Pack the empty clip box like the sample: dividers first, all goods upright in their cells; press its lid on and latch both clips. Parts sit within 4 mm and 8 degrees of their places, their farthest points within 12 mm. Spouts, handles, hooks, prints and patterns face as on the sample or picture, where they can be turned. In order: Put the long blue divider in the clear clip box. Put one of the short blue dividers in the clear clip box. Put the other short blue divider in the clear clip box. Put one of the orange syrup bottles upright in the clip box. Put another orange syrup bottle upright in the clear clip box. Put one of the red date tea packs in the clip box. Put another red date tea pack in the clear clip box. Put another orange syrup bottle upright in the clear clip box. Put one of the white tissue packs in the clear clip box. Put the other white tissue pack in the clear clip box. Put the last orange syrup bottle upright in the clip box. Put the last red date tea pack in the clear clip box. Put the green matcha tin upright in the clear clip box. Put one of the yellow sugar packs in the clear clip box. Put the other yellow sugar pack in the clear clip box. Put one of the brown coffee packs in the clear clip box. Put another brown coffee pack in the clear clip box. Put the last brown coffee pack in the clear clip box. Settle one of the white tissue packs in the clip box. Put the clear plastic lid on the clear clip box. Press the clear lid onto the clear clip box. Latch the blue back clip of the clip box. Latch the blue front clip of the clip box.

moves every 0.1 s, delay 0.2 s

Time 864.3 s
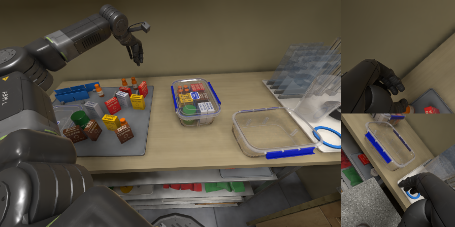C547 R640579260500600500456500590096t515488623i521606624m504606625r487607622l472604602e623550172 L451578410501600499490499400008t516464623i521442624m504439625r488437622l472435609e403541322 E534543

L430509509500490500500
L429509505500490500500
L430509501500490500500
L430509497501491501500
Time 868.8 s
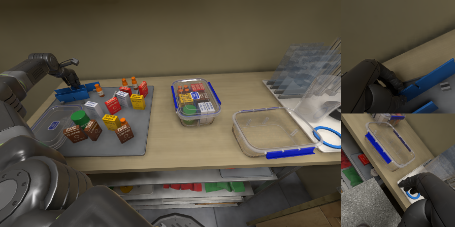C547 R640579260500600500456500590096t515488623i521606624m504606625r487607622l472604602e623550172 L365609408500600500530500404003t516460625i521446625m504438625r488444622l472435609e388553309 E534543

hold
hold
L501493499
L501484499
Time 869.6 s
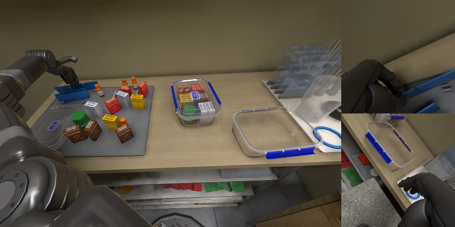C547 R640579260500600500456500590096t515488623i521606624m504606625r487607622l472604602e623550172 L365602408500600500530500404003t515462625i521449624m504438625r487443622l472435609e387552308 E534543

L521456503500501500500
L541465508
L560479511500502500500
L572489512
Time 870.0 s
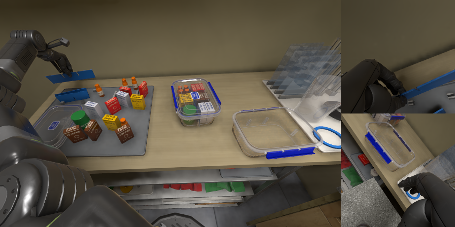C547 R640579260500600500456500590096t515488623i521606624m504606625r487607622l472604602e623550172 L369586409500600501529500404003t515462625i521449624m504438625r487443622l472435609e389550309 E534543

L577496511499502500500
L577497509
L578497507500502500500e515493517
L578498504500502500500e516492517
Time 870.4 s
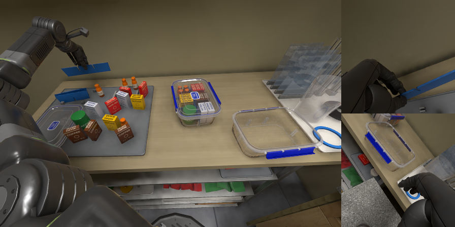C547 R640579260500600500456500590096t515488623i521606624m504606625r487607622l472604602e623550172 L395582413500600500527500404003t515462625i521449624m504438625r487443622l472435609e392549313 E534543

L578498501500502500500e519491518
L577498499500502500500e522492520
L577497497500502500500e525492521
L578497494500502499500e528492521
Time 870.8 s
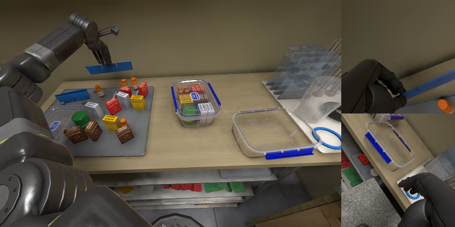C547 R640580260500600500456500590096t515488623i521606624m504606625r487607622l472604602e623551172 L424582414500600500525500403003t515462625i521449624m504438625r487443622l472435609e399546320 E534543

L577498491500502499500e530492521
L575498488500502499500e531491520
L575498485500502500500e535491519
L575498482500502500500e537490519
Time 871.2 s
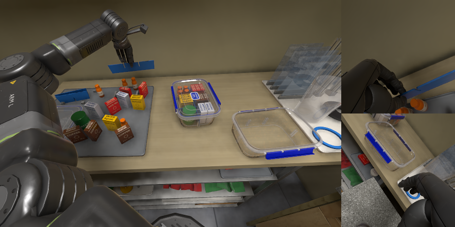C547 R640579260500600500456500590096t515488623i521606624m504606625r487607622l472604602e623551172 L453581412500600501523500403003t515462625i521449624m504438625r487443622l472435609e410543327 E534543

L575498479500502500500
L573499476499502500500
L572499473499502500500
L571499470500502500500e543494511
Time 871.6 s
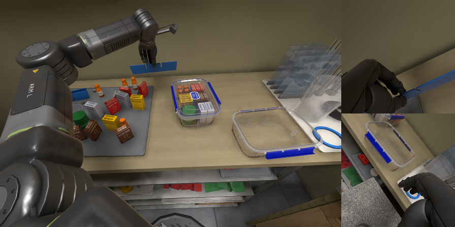C547 R640579260500600500456500590096t515488623i521606624m504606625r487607622l472604602e623550172 L481581405500600501520501402003t515462625i521449624m504438625r487443622l472435609e424539334 E534543

L570498467500502499500e546491509
L568499465500502499500e546491506
L567498462500502499500
L564500460500502500500
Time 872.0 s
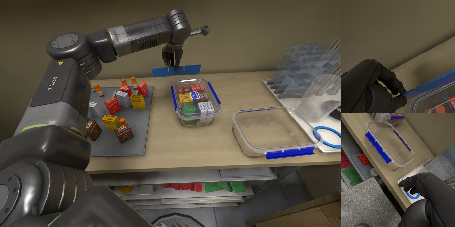C547 R640579259500600500456500590096t515488623i521606624m504606625r487607622l472604602e623550172 L508581394500600500518500402003t515462625i521449624m504438625r487443622l472435609e441537337 E534543

L563499457500502500500
L562500455500502500500e553494495
L560500453500502500500
L558499451500502500500
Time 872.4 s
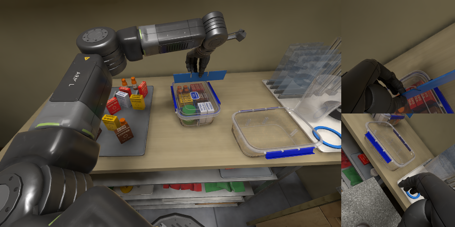C547 R640579259500600500456500590096t515488623i521606624m504606625r487607622l472604602e622550172 L533581378500600500515500401003t515462625i521449624m504438625r487443622l472435609e461536337 E534543

L556501449
L555500447500502499500e554499482
L552501446500502499500e552497478
L550500444500502500500e552497473
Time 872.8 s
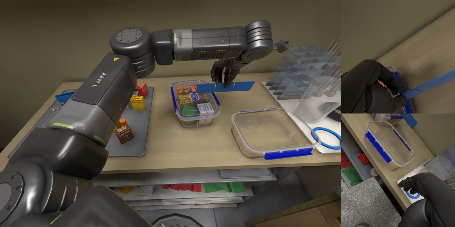C547 R640580260500600500456500590096t515488623i521606624m504606625r487607622l472604602e622551172 L555582360500600500513500401003t515462625i521449624m504438625r487443622l472435609e481536332 E534543

L548498443500502500500e552498469
L546501442e551503466
L540508447500502499500e544507468
L535514454e539510469
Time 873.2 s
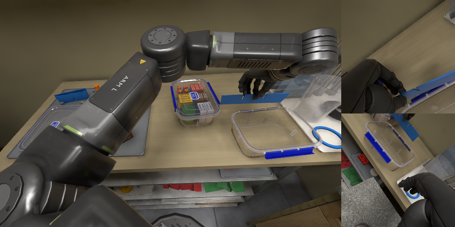C547 R640579260500600500456500590096t515488623i521606624m504606625r487607622l472604602e622551172 L574582339500600500511500401003t515462625i521449624m504438625r487443622l472435609e500534321 E534543

L521525472e526514480
L509533487
L500531499
L498522500
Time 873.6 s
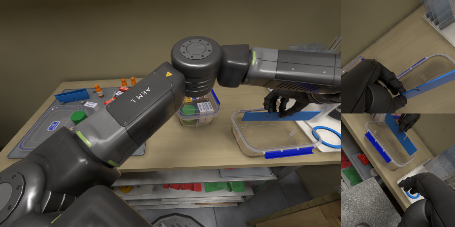C547 R639579260500600500456500590096t515488623i521606624m504606625r487607622l472604602e622550173 L586589324500600501509500400003t515462625i521449624m504438625r487443622l472435609e509539314 E534543

L498511500
L498504499500500500500
hold
hold
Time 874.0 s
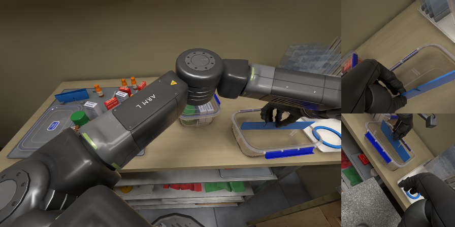C547 R639579260500600500456500590096t515488623i521606624m504606625r487607622l472604602e622550172 L586597323501600500509500400003t515462625i521449624m504438625r487443622l472435609e510543314 E534543

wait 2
L498498500
L497498500
L496498500
hold
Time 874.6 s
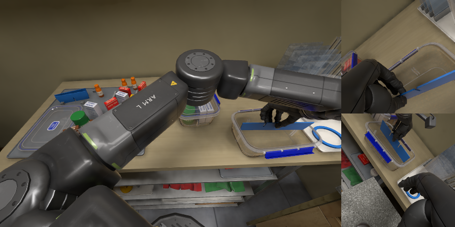C547 R640579260500600500456500590096t515488623i521606624m504606625r487607622l472604602e622550172 L586597323501600500509500400003t515462625i521449624m504438625r487443622l472435609e510543314 E534543

hold
hold
L499500500499499500500
L499501500498498501500
L499502500497497501500
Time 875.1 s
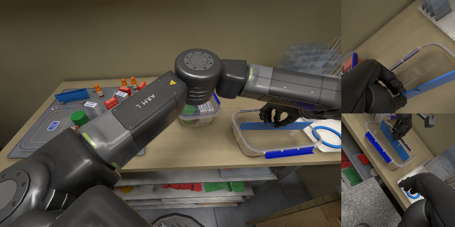C547 R640579260500600500456500590096t515488623i521606624m504606625r487607622l472604602e622550172 L585597324501600500510500400003t515462625i521449624m504438625r487443622l472435609e509543314 E534543

L499501501497496501500
L498501501496496500500
L498501501496496500500
L498502501496496500500
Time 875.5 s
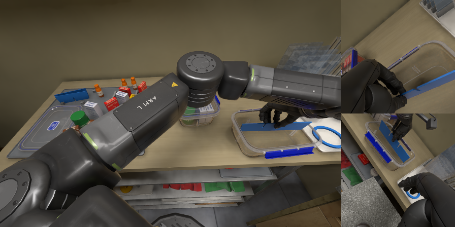C547 R640579260500600500456500590096t515488623i521606624m504606625r487607622l472604602e622550172 L585598324499600496514496401003t515462625i521449624m504438625r487443622l472435609e510544313 E534543

L499501501497496501500
L499501501497496501500
L499501501497496501500
L499502501497496500500
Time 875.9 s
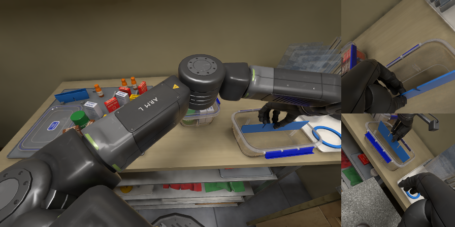C547 R639579260500600500456500590096t515488623i521606624m504606625r487607622l472604602e622550172 L585599324499600491519491402003t515462625i521449624m504438625r487443622l472435609e511545312 E534543

L498502501497497500500
L498502500498498500500
L498502500
L499502500
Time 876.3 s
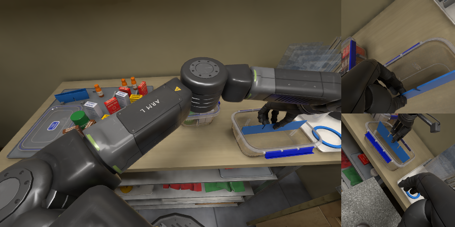C547 R639579260500600500456500590096t515488623i521606624m504606625r487607622l472604602e622550172 L585600324499599487524488404003t515462625i521449624m504438625r487443622l472435609e512546312 E534543

L499501500
L499501500
L498501500
L498501500
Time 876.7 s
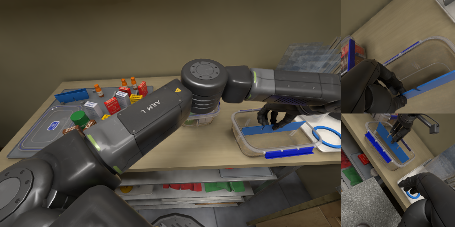C547 R639579260500600500456500590096t515488623i521606624m504606625r487607622l472604602e622550172 L585601324499599487524488404003t515462625i521449624m504438625r487443622l472435609e512547312 E534543

hold
hold
hold
L499503499
L499508499
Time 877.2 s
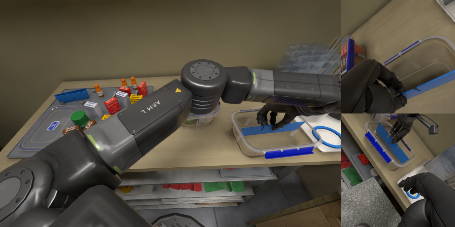C547 R639579260500600500456500590096t515488623i521606624m504606625r487607622l472604602e622550172 L585602324499599487524488404003t515462625i521449624m504438625r487443622l472435609e512547312 E534543

L498514500
L498516500
L498516500
L499513500
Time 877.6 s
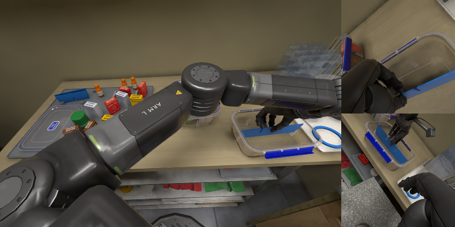C547 R639579260500600500456500590096t515488623i521606624m504606625r487607622l472604602e622550172 L585606324499599487524488404003t515462625i521449624m504438625r487443622l472435609e512550312 E534543

L499507500
hold
L498499499
hold
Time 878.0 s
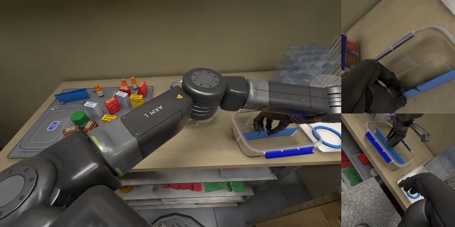C547 R639579260500600500456500590096t515488623i521606624m504606625r487607622l472604602e622550172 L585610324499599487524488404003t515462625i521449624m504438625r487443622l472435609e513552311 E534543

hold
Lt500496499i500499500
Lt500499500i500500501r500501500
L499495500t500501500i500499500m500499500r500499500l500499500
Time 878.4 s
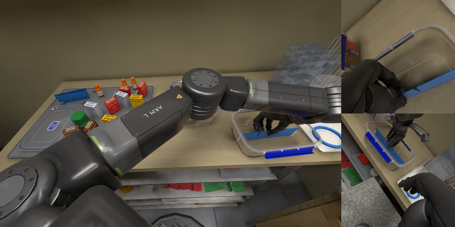C547 R639579260500600500456500590096t515488623i521606624m504606625r487607622l472604602e622550172 L585610324499599487524488404004t515462625i521449624m504438625r487443622l472435609e513552312 E534543

L499490500t500502500i500499499m500498500r500498500l500498500
L499485500t500502500i500498499m500497500r500497500l500497500e501489498
L498480500t500503500i500497500m500496500r500496500l500496500
L498470500t500506500i500493501r500495500
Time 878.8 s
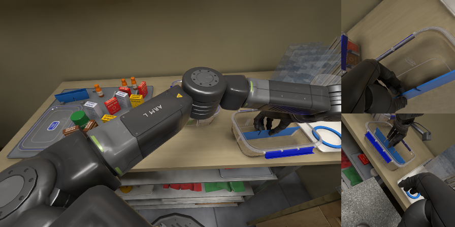C547 R639579260500600500456500590096t515488623i521606624m504606625r487607622l472604602e622550172 L586607324499599487524488404008t515464625i521447624m504436625r487441622l472433609e513550312 E534543

L496461501t500505499i500493501m500499500l500499500
L487459512t500503499m500501500r500498499l500502500
L475465526501500500500m500503500r500500499l500504500
L461477543502500500500i500499500m500504500l500504500e466484530
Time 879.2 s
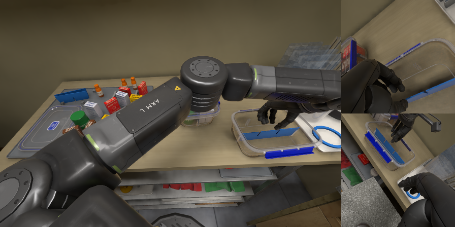C547 R639579260500600500456500590096t515488623i521606624m504606625r487607622l472604602e622550172 L584595326499599487524488404018t515469624i522439625m504434625r487437622l472431609e511543313 E534543

L452489551502500500500
L446496555502500500500
L445498554503500501500
L443498552503500501500e447498527
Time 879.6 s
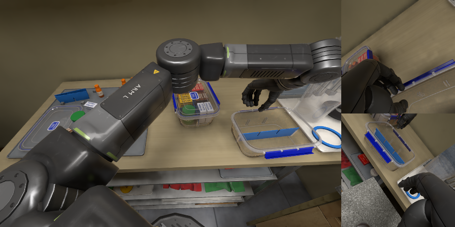C547 R640579260500600500456500590096t515488623i521606624m504606625r487607622l472604602e622550172 L568590344499599490524490403016t515469624i522438625m504437625r487437621l472435610e495540326 E534543

L441497550503500501500e445497523
L439498548503500500500e443497520
L437497547503499500500e442497515
L435498545503499500500
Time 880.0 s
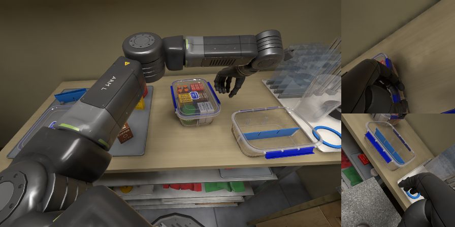C547 R640579259500600500456500590096t515488623i521606624m504606625r487607622l472604602e622550172 L547589363498600494524494403016t515469624i522438625m504437625r487437621l472435610e474538335 E534543

L434497542503500501500
L432499539504500501500
L431499536504500501500e440502499
L430498533504500500500e443502496
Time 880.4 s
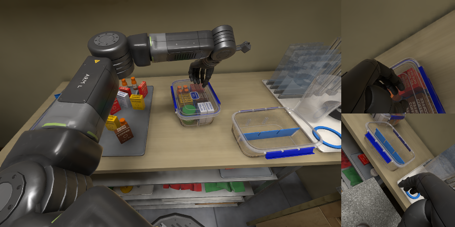C547 R640579259500600500456500590096t515488623i521606624m504606625r487607622l472604602e622550172 L523588380497600498524498403016t515469624i522438625m504437625r487437621l472435610e452539338 E534543

L429498531503500500500e441502491
L426500527503500500500e442506488
L426499524503500500500
L424499521504499501500
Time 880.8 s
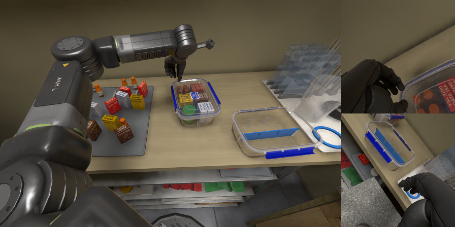C547 R640579259500600500456500590096t515488623i521606624m504606625r487607622l472604602e623550172 L497588392497600502524503403016t515469624i522438625m504437625r487437621l472435610e430540336 E534543

L424499518504499501500
L423499514
L423499511503500500500
L423500507503500500500
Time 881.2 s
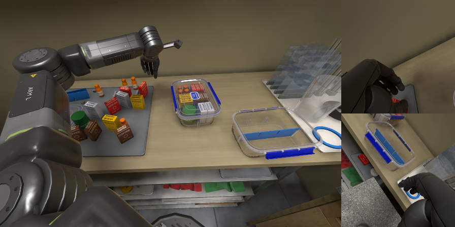C547 R640579260500600500456500590096t515488623i521606624m504606625r487607622l472604602e623550172 L469588400496600506525507403016t515469624i522438625m504437625r487437621l472435610e410545328 E534543

L422500504504500501500
L422500501504500501500
L422500498
L422500495503500500500
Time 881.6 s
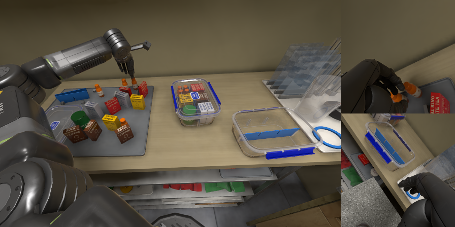C547 R640579260500600500456500590096t515488623i521606624m504606625r487607622l472604602e623550172 L440589402496599511524512404016t515469624i522438625m504437625r487437621l472435610e393549315 E534543

L422500493503500500500
Re499500500 L423500490504500500500e474515459
L424501488503499501500e479517461
L425501485503499501500
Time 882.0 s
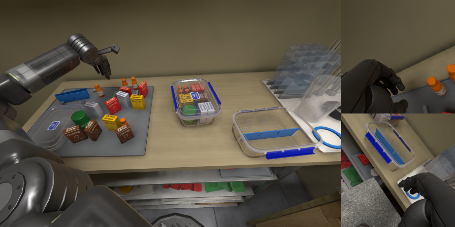C547 R640579260500600500456500590096t515488623i521606624m504606625r487607622l472604602e623550172 L410589400496599515524515404016t515469624i522438625m504437625r487437621l472435610e382553300 E534543

L426501484503500501500
L428502482503500500500
L433505482503500500500
L451515485
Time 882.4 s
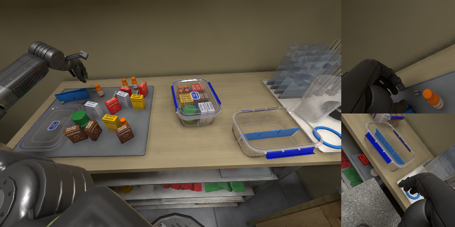C547 R640579260500600500456500590096t515488623i521606624m504606625r487607622l472604602e623550172 L382590395495598518524519405016t515469624i522438625m504437625r487437621l472435610e375559286 E534543

L471526491e497508486
L488529496e499507494
L497523500
L501512500
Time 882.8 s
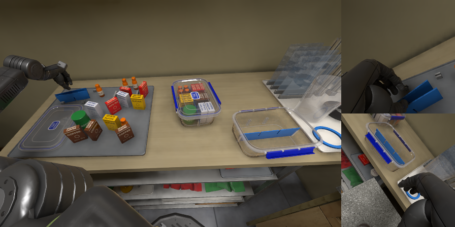C547 R640579260500600500456500590096t515488623i521606624m504606625r487607622l472604602e623550172 L368598391495598520524521405016t515469624i522438625m504437625r487437621l472435610e374562280 E534543

hold
hold
L501499500
hold
